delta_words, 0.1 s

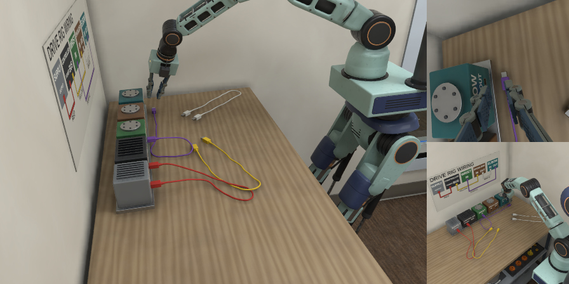R -244 558 1329, -35 88 32, 92 27 28, 25. Base. Camera 649, -2 51 86, 100 3 0

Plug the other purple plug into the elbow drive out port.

R left 2 down 1 away 12 cw 3 tipleft 1 B500500500
